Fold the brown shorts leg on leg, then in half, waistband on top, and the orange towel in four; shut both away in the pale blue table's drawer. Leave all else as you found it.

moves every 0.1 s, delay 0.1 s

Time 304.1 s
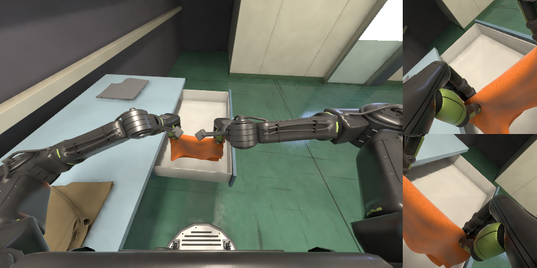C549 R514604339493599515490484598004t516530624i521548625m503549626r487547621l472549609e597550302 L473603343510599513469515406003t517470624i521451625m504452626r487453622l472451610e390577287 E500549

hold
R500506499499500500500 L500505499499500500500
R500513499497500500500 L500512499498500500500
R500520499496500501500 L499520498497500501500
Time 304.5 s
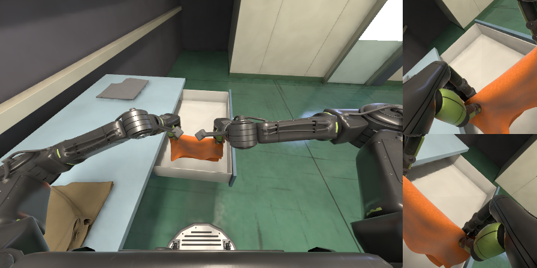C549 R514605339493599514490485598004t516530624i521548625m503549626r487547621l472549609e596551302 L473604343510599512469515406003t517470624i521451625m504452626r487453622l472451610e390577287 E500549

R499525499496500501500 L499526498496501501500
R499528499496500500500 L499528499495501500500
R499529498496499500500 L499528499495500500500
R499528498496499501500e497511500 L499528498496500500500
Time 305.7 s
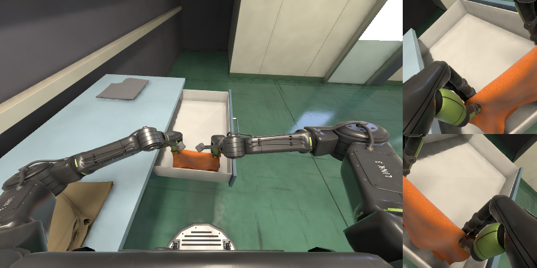C549 R513630338491600500490499599004t516529624i521547625m503548626r487547621l472549609e594563302 L472629342509600499468502405003t517470624i521452625m504452626r487453622l472451610e392585283 E500549

hold
hold
hold
L500499499
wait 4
R501503501 L500503501499499500500
R501507503499500500500 L500507504498499500500
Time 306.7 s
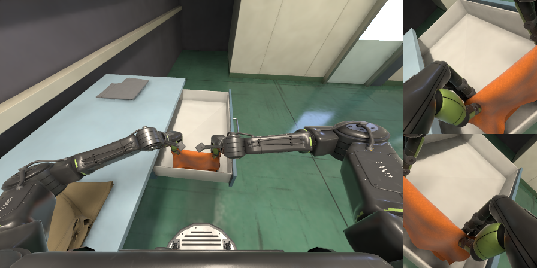C549 R513630338491600500490499599004t516529624i521547625m503548626r487547621l472549609e594563302 L472629342509600499468502405003t517470624i521452625m504452626r487453622l472451610e391585283 E500549

R501511507498500500500 L501511507497500501500t504459480
R502513510497500501500 L501513510497500501500
R502513513497500501500 L501512513497500500500
R502510515498500500500 L501510515497500500500
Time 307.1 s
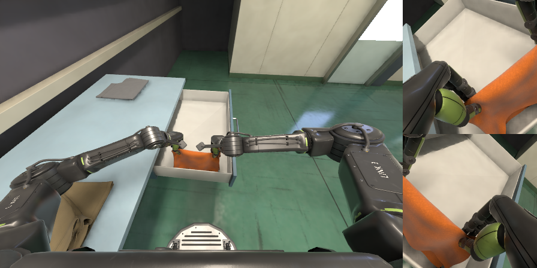C549 R513635341491600497490502599004t516529624i521547625m503548626r487547621l472549609e593565302 L472634345508600496469498405003t517470624i521452625m504452626r487453622l472451610e394586285 E500549

R502509516498500500500 L501509516498500500500
R502508518498500501500e493499504 L502508517498499500500
R502508517497500501500 L502509517497499501500
R502509517497500500500 L502509516498500501500
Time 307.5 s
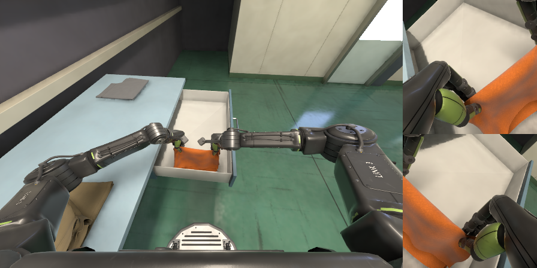C549 R514640349490599493490506599004t516529624i521547625m503548626r487547621l472549609e590566304 L473639353508599491469494405003t517470624i521452625m504453626r487453622l472451610e400587290 E500549

R502510516498500500500 L502510515498500500500
R502510516498500500500 L501510516497500500500
R502510515497500500500 L501511516497500500500
R502510515497500501500 L501511515498500500500
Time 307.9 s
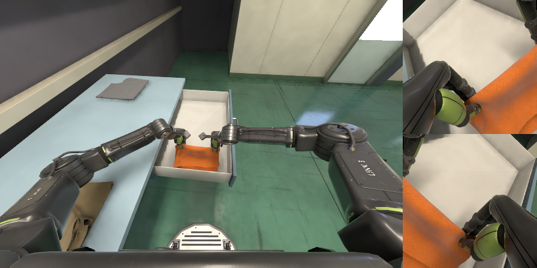C549 R515645356490599490490509599004t516529624i521547625m503548626r487547621l472549609e587567305 L474644360508599487469490406003t517471624i521452625m504453626r487453622l472451610e404588292 E500549

R502511515498501501500 L501511514498500501500
R502511515498501500500 L502511514497500501500
R502511515497500500500 L501511515497500500500
R502511515497500500500e485503505 L501511515497500500500
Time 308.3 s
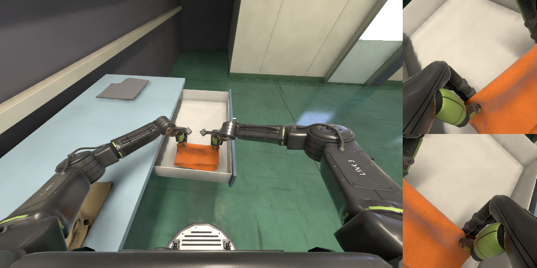C549 R516651363490598485490514598004t516529624i521547625m503548626r487547621l472549609e581570307 L474650367507598482469485406003t517471624i521452625m504453626r487453622l472451610e413589297 E500549

R502511515497500500500e483504505 L501512515497500501500
R502511515497500500500e483505504 L501511514498500501500
R501509511 L501509511498499500500
R501506507499500500500 L501506507
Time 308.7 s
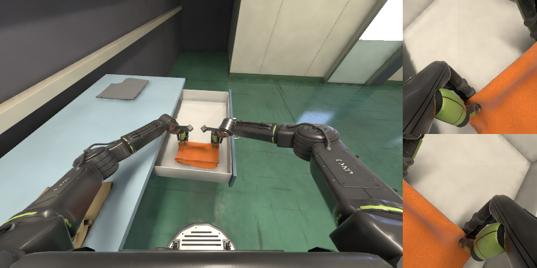C549 R516656370489597480490519598004t516529624i521547625m503548626r487547621l472549609e575572308 L475655374506597478469481407003t517471624i521452625m504453626r487453622l472451610e422589300 E500549

L500501503
R501499500 L500499500500500500500
hold
hold
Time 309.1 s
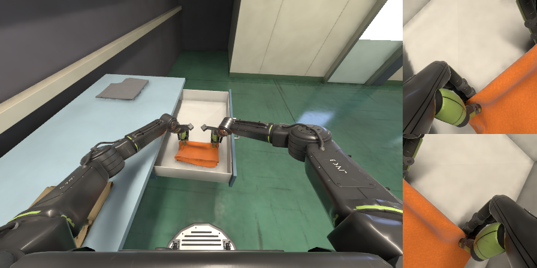C549 R516657371489597479490520597004t516529624i521547625m503548626r487547621l472549609e574573308 L475656376507597477469480407003t517471624i521452625m504453626r487453622l472451610e424588301 E500549

R500499499
hold
L499499499
R499499499 L499499498
L499499498
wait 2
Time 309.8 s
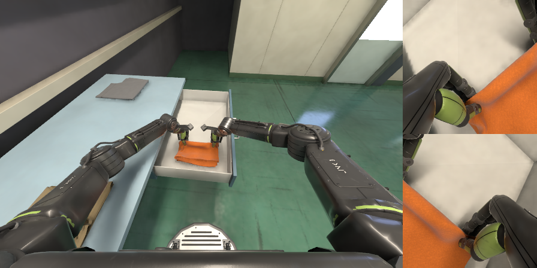C549 R516657372489597479490520598004t516529624i521547625m503548626r487547621l472549609e573573308 L475657375507597477469480407003t517471624i521452625m504453626r487453622l472451610e424589301 E500549

hold
R501500499499500500500 L500500500
R501501500 L500501500499500501500
R500503501499500500500 L500502501
R500504501 L501502502
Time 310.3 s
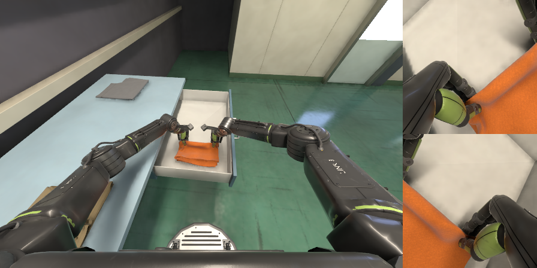C549 R516658372489597478490521597004t516529624i521547625m503548626r487547621l472549609e572574308 L475657376506597476469479407003t517471624i521452625m504453626r487453622l472451610e425589301 E500549

R501504501499500500500 L501503502499500500500
R501503502 L501503502
R501503502499500500500 L500503502
R501503501 L501503501499501500500
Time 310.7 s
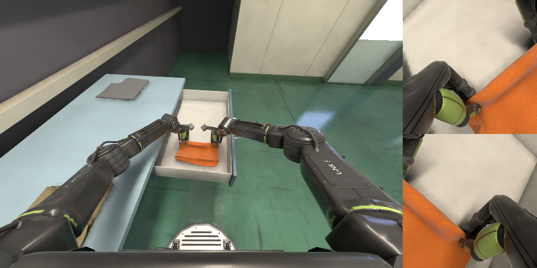C549 R516661373489597477490522597004t516529624i521547625m503548626r487547621l472549609e570575308 L475659377506597475469478407003t517471624i521452625m504453626r487453622l472451610e429589302 E500549

R500504501499500500500 L501503501
R500504501 L500503502
R501503501499500500500 L501502501
R501501501 L501501500
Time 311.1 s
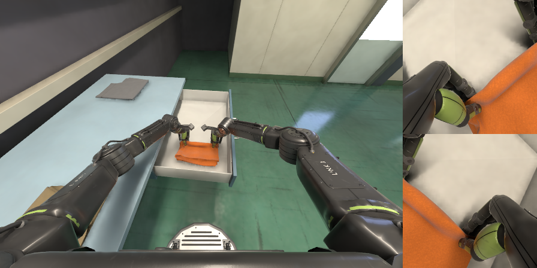C549 R516662374489596476490523597004t516529624i521547625m503548626r487547621l472549609e568576308 L475661378506596474468477408003t517470624i521452625m504453626r487453622l472451610e432588303 E500549

R500500500 L500500500499500501500
hold
L500499498500500500500
hold
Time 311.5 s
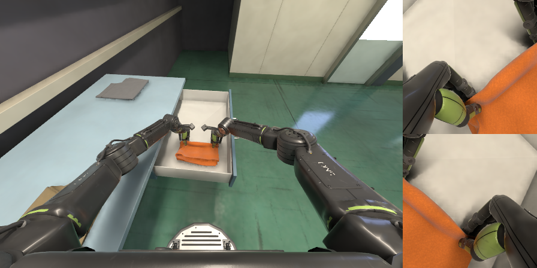C549 R517663374489596475490524597004t516529624i521547625m503548626r487547621l472549609e567577308 L475662379505596473469476408003t517470624i521452625m504453626r487453622l472451610e434588304 E500549

hold
R500497501502500500500t504541481 L500497501503500500500
R501495503505500500500t503535485i498486492m501493495r500504501l499504500 L500495503506500499500t502466486i498516492m501506495r500496500l499496500
R501493505508500499500t500515496i500504500m501508499r499515501l498513501 L500493505508500499500t500485495i500497499m500491498r499486501l498488501
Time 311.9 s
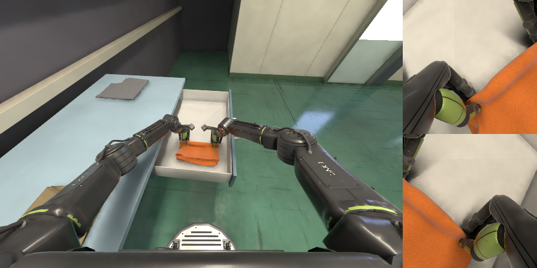C549 R516663375489596476490523597004t516529624i521547625m503548626r487547621l472549609e567577308 L475662379506597475469478408003t517470624i521452625m504453626r487453622l472451610e433588303 E500549

R501493507510500499500t499496500i500518502m500519500r500525502l499521501 L501492507509499499500t498504500i500481500m500483499r499476502l500477500
R501494509510500499500t499491501i500520501m501520500r500517500l501519500 L501493509510499499500t498509501i500481501m500482500r500483500l501480500
R501495510509500499500t499488501i499520499m501517499r501509499l502512499 L501495510510500499500t498512501i499482499m500483500r501492498l502488499
R501495510509500500500t500493500i500510498m501507499r501504499 L501495510509500499500i500491499m500491500r501496498l501495499
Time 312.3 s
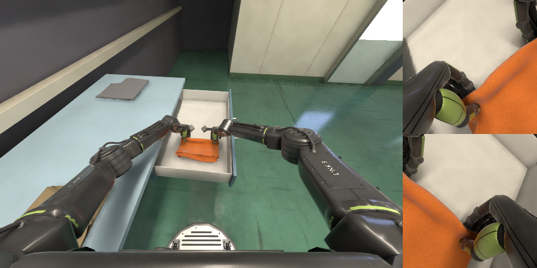C549 R517661379490599489490510599022t515528624i521563626m503565626r487568623l471569610e570576308 L476659383507599488469491405021t516472624i521435626m504436625r487432623l471431610e429590302 E500549

R501494509508500500500t500499500i500503500 L501494510508500499500t500502500i500498499m500497500
R501493508506500499500i500499500m500499500 L501492509507500499500m500501500e501496503
R500491508506500499500 L502491508505500499500t500499500
R500489507505500500500i500499500 L501489507505500500500
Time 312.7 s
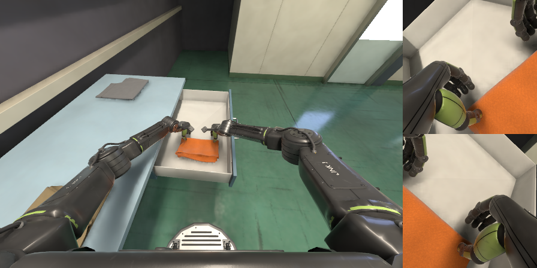C549 R518658385492600502490497599035t515522625i521572625m504572625r488572622l473574610e570576308 L476657389509600501469504405036t515479624i521428625m504428625r488428621l472426609e428589302 E500549

R501489506504500500500e499495502 L501490506504500500500i500501500
R501490505 L500490505
R500492503502500500500 L501491503502500500500
hold
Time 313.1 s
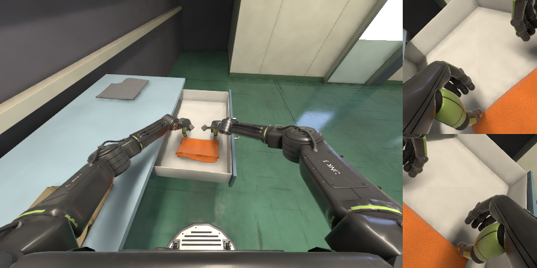C549 R518655388492599507490492599035t515522625i521572625m504572625r488572622l473574610e570575309 L477654392509599505469508405035t515478624i521429625m504428625r488428621l472426609e428588302 E500549

hold
hold
R500488499t500494500i500506500m500506501r500506500l500506500 L500488499t500506500i500493500m500494500r500493500l500493500
R501476499t500490500i500510500m500510501r500510500l500509500 L500476499500500499500t500510500i500490500m500490500r500490500l501492500
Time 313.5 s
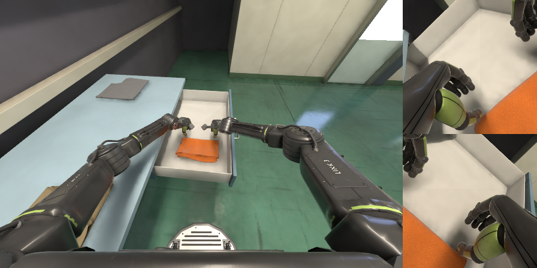C549 R518654388491599508490491599035t515522625i521571625m504572625r488572622l473574610e570574309 L477653393509599506469509405035t515478624i521429625m504428625r488428621l472426609e428588302 E500549

R501463498500500499500m500508500l500508500 L500463498
R500454497499500499500l500505500e511472504 L500454496499501500500t500505500l500496500
R498449494498500500500e512469503 L500449494498501500500
R498450492e512471501 L500450493
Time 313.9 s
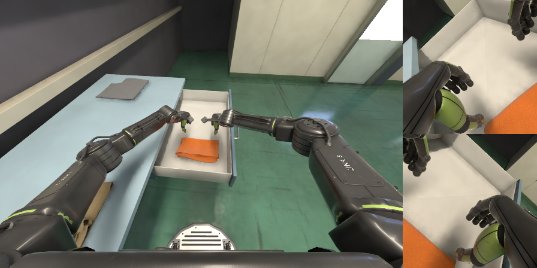C549 R518637388492599507490492599054t515513625i521581625m504581625r488582622l472584610e577562310 L477635392510599506468509406054t515488624i521419625m504419625r488419621l473417609e420581304 E500549

R500451491498500500500e511472500 L499451492498500500500
R502451491497499500500e510473499 L498451491497500500500
R508453491497495499500e514474496 L494452488497501501500
R514455492497491498500 L491454486497502502500
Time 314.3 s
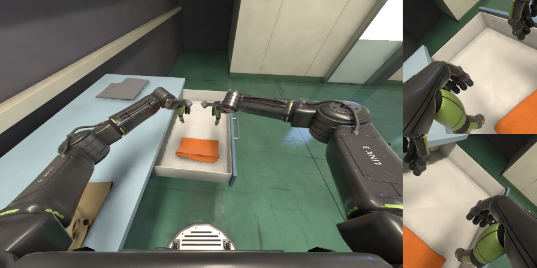C549 R518615384492600504489495599054t515512625i521581625m504581625r488582622l473584610e583550309 L476614388509600503468506405054t515488624i521419625m504418625r488418621l473416609e414572305 E500549

R515464493498490498500 L490464486498502503500
R513474495498491498500 L492475489498502503500
R508487497499494499500 L495487494
R503496499
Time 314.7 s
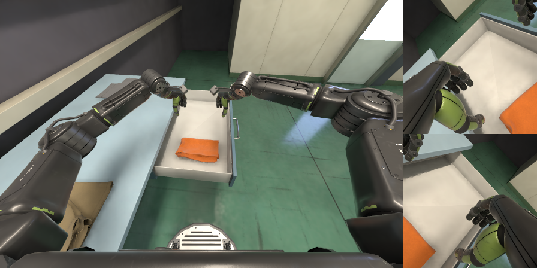C549 R524601382495600500476498597054t515512625i521581625m504581625r488582622l473584610e589544306 L472600384506600500465502406054t515488624i521419625m504418625r488418621l473416609e410567305 E500549

hold
hold
L500499498
B500500504
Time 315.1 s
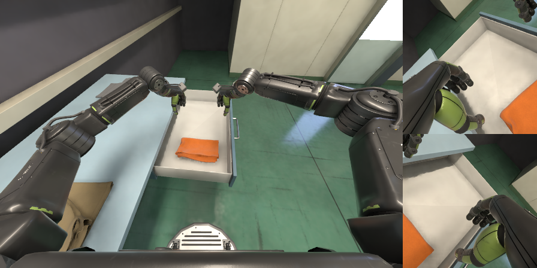C549 R524601382495600500475498597054t515512625i521581625m504581625r488582622l473584610e589544306 L471600383505600499465501406054t515488624i521419625m504418625r488418621l473416609e410567305 E500549

B501499510
B501498517
B501497524
B501496530
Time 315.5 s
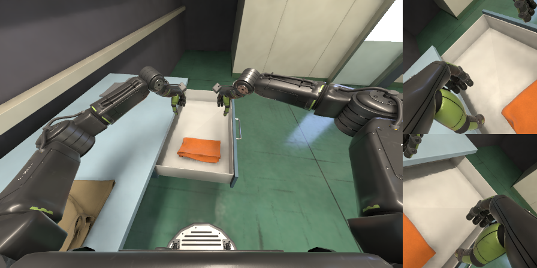C549 R524601382495600500475498597054t515512625i521581625m504581625r488582622l473584610e589544306 L471600383505600499465501406054t515488624i521419625m504418625r488418621l473416609e410567305 E500549

B502496537
B503495544
B503494549
B503494554
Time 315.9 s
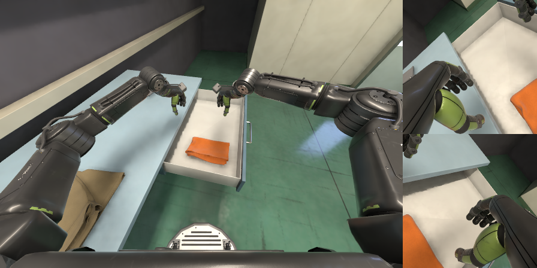C549 R524601382495600500475498597054t515512625i521581625m504581625r488582622l473584610e589544306 L472600383505600499465501406054t515488624i521419625m504418625r488418621l473416609e410567305 E500549

B503494559
B503493564
B503492569
B504492572
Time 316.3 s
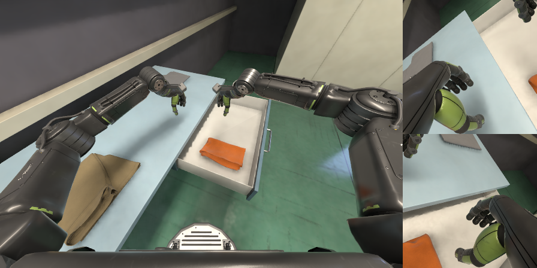C549 R524601382495600500475498597054t515512625i521581625m504581625r488582622l473584610e589544306 L472600383505600499465501406054t515488624i521419625m504418625r488418621l473416609e410567305 E500549

B504492575
B505491578
B505491580
B505491582
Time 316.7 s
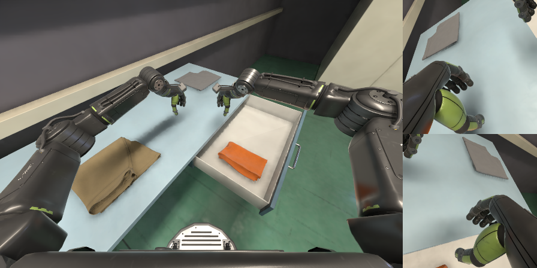C549 R524601382495600500475498597054t515512625i521581625m504581625r488582622l473584610e589544306 L472600383505600499465501406054t515488624i521419625m504418625r488418621l473416609e410567305 E500549

B504491582
B504491583
B504491582
B505491582
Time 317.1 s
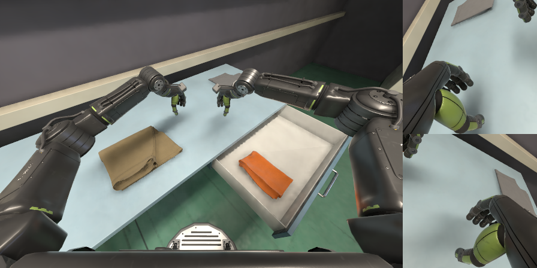C549 R524601382495600500475499597054t515512625i521581625m504581625r488582622l473584610e589544306 L471600383505600499465501406054t515488624i521419625m504418625r488418621l473416609e410567305 E500549

B505491579
B504491577
B504491576
B504492573
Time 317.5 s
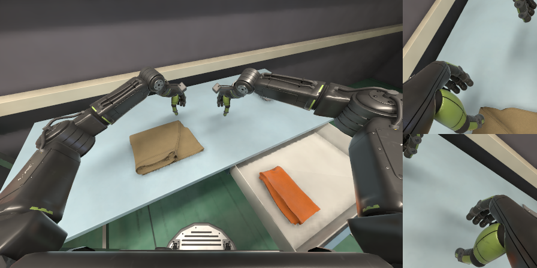C549 R524601382495600500475499597054t515512625i521581625m504581625r488582622l473584610e589544306 L472600383506600499465501406054t515488624i521419625m504418625r488418621l473416609e410567304 E500549

B504492569
B503493564
B503494558
B503494554
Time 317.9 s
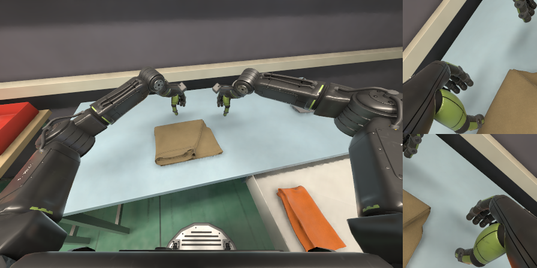C549 R524601382495600500475499597054t515512625i521581625m504581625r488582622l473584610e589544306 L471600383506600499465501406054t515488624i521419625m504418625r488418621l473416609e410567305 E500549

B503494549
B502495543
B502496537
B502497530
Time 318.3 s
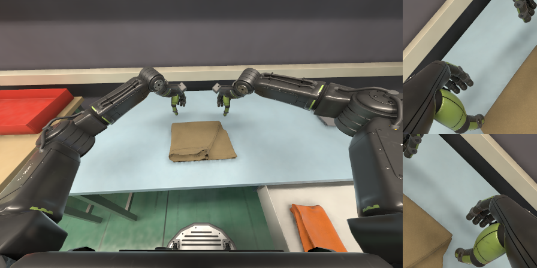C549 R524601382495600500475499597054t515512625i521581625m504581625r488582622l473584610e589544306 L472600383506600499465501406054t515488624i521419625m504418625r488418621l473416609e410567305 E500549

B501497523
B500498516
B500499510
hold
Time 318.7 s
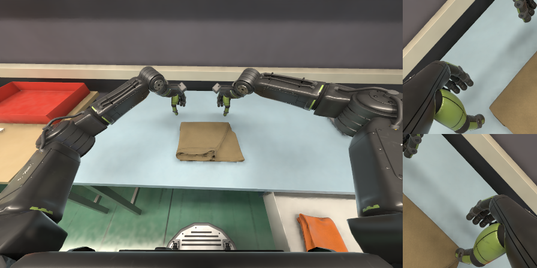C549 R524601382495600500475498597054t515512625i521581625m504581625r488582622l473584610e589544306 L472600383506600499465501406054t515488624i521419625m504418625r488418621l473416609e410567304 E500549

hold
hold
hold
R502503499498501501500t500499500i500501500m500501500r500501500l500501500 L505503499498498500500t500501500i500499500m500499500r500499500l500499500
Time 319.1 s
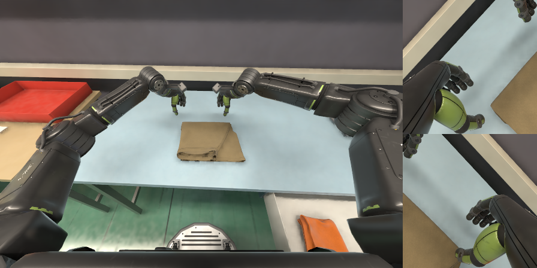C549 R524601382495600500475498597054t515512625i521581625m504581625r488582622l473584610e589544306 L472600383505600499465501406054t515488624i521419625m504418625r488418621l473416609e410567305 E500549

R504509499495502501500 L510509498495497499500
R506515499492504502500m500501500 L514515498493496499500
R507520500492504502500 L516520498492495499500
R506522500494503501500 L514522498493496499500
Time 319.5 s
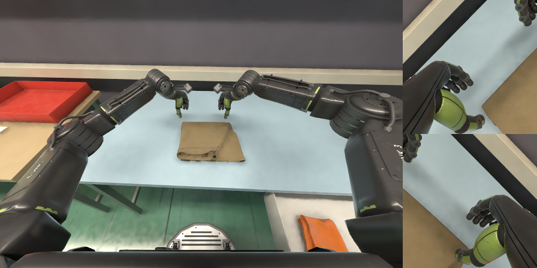C549 R527608382492599490479508597056t515512625i521582625m504582625r488583622l472585610e588548307 L477607383507599490471492405056t515489624i521418625m504418625r488418621l472415609e416569307 E500549

R504523499496502501500 L510523498496497499500
R502523499498501501500 L505524498
R501524498 L502525497500500500500
R500519498e496508501 L501520498
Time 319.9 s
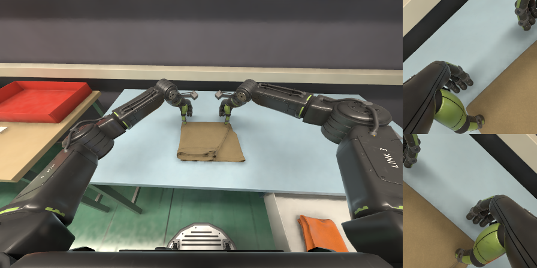C549 R528618382490599486481512597056t515511625i521582625m504582625r488583622l472585610e587552307 L480617382508599486474489404056t515489624i521418625m504418625r488418621l472415609e420572307 E500549

R500513499 L501514499
R500507499 L501507499
L500502498
hold
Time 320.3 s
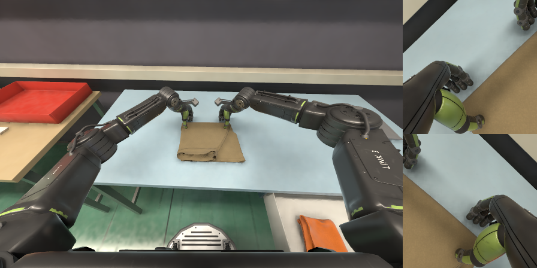C549 R528624382491599486481512597056t515511625i521582625m504582625r488583622l472585610e586556307 L481623382508599486473488404056t515489624i521418625m504418625r488418621l472415609e421576306 E500549

R500498499
hold
R500499499 L500500499
R499501499 L500501499
R499503498 L500502498
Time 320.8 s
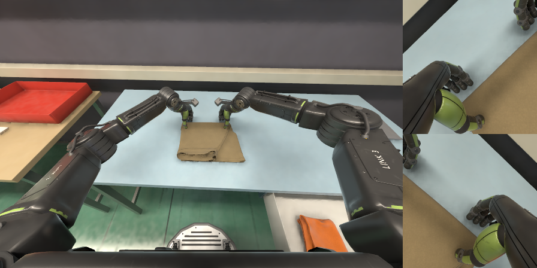C549 R528624382491599486481512597056t515511625i521582625m504582625r488583622l472585610e586556307 L480623382508599486473489404056t515489624i521418625m504418625r488418621l472415609e421576306 E500549

R499503498 L500503498
R500503498 L500503498
R500503498 L500503498
R500503498 L500503498
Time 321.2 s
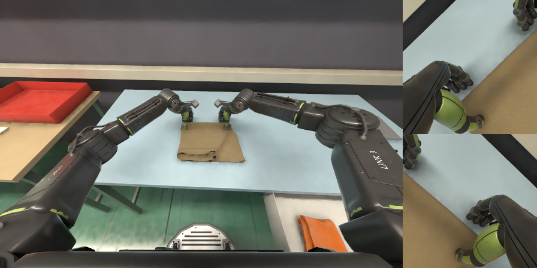C549 R528626381491599486481512597056t515511625i521582625m504582625r488583622l472585610e586557307 L481625382508599486473489404056t515489624i521418625m504418625r488418621l472415609e421577306 E500549

R499502498 L500503498
R499502498 L500502498
R499502498 L500502498
R499503499 L500503498
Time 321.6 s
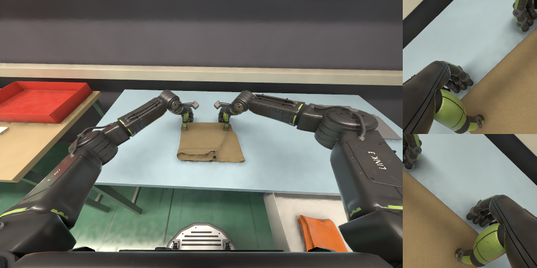C549 R528628381491599486481512597056t515512625i521582625m504582625r488583622l472585610e585558307 L481626382508599486473489404056t515489624i521418625m504418625r488418621l472415609e421577306 E500549

R499503499
R499504498 L500503498t501500500
hold
Rm500502501 L500504499
R500504498t500500499
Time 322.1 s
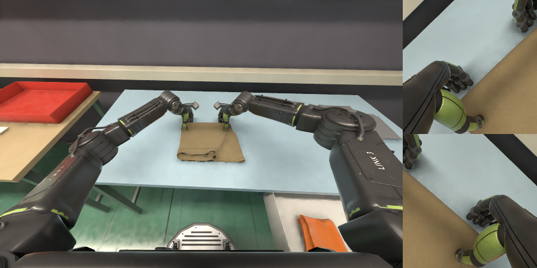C549 R528628382491599487481511598056t515511625i521582625m504581624r488583622l472585610e585558308 L481626382508599487473489404056t515489624i521418625m504418625r488418621l472415609e421578306 E500549

hold
Rm500503502
Rt501500500 Lm500499501
hold
Rt501501501m500504502 Lt501499500
Rt500506501i500495500m500496501r500495500l500497500 Lt501494500i500505500m500504501r500505500l500505500
R500505497 L500504497t500495500
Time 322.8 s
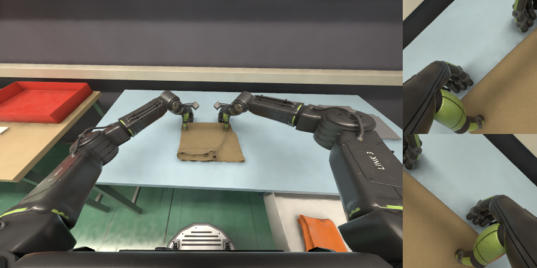C549 R528628382491599487481511598056t515511624i521582625m504581625r488583622l473585610e585558308 L481626382508599487473489404056t515489624i521418625m504418625r488418621l472416609e421578306 E500549

R500505496t500505500i500495500m500495500r500495500l500497500 L500504496t500495500i500505500r500505500l500504500
R500505495t500504500i500495500m500495500r500495500l500497500 L499504496t500495500i500505500m500505500r500505500l500505500
R500504495t500504500i500495500m500495500r500495500 L499504496r500505500
R500504495t500505500i500495500m500496501r500494500l500497500 L499504496t501495500i500504500m500504500r500505500l500504500
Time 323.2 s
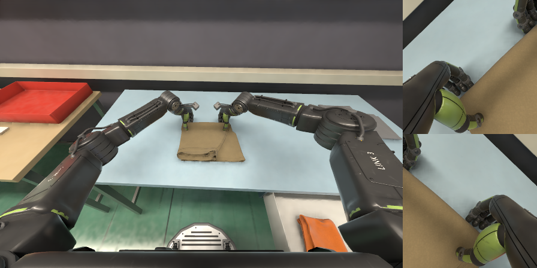C549 R527628381491599487481511598044t514515625i521574625m504574625r488575622l473580610e585558308 L481627381508599487473489404044t514485624i521426625m504424625r488426621l472424609e421578306 E500549

Rt501505500i500495500m500496501r500494500l500497500 Lt501495500i500504500m500504500r500505500l500505500
R500504496t501505500i500495500m500496500r500494500 L499503497i500504500r500504500l500505500
R501505496t501505500i500495500m500495500r500494500l500497500 L499503496t501495500i500504500m500504501r500504500l500505500
R501505496t501506500i500494500m500495500r500494500l500497500 L500504496t501500500i500504500m500504501r500504500l500505500
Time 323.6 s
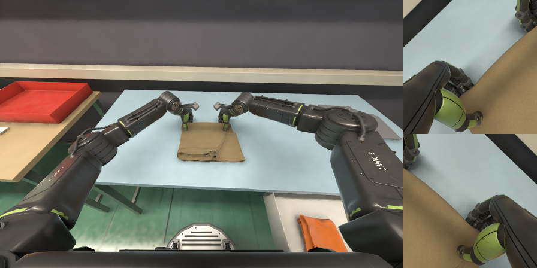C549 R527628381491599487481511597036t514518625i521569626m504570625r488568622l473577610e586558308 L481627381508599486473489404038t514482624i521429625m504428625r488431621l472429609e420578306 E500549

R500504496t501506500i500494500m500496500r500494500 L500504497i500504500m500504500r500504500l500505500
Rt501506500i500494500m500495500r500494500l500497500 L500504497i500504500m500505500r500504500l500505500
R500505497t501507499i500493499m500495500r500494499l500496500 L499504496i500505500m500505500r500504500l500505500
R500505496t501502499i500492499m500495500r500494499 L499504496i500505500m500504500r500504500l500506500
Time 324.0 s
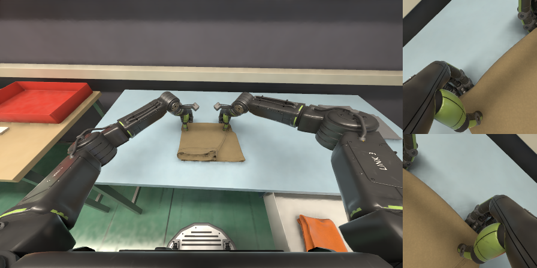C549 R527628380490599486481512597028t514521625i521564626m504564625r488560622l473573610e586558307 L481627380508599486473489404033t514482624i521434625m504435625r488436621l472436609e420578305 E500549

R500504496i500492499m500495500r500494500l500496500 Li500505500m500505500r500504500l500506500
Rt501502500m500495500r500495500l500495500 L499504497i500506500m500505500r500504500l500506500
Rt501502500i500492499m500495500r500495500l500495500 Li500506499m500505500r500505500l501506500
Rm500494500r500494499l500494500 Li500506500m500505500r500505500l501506500
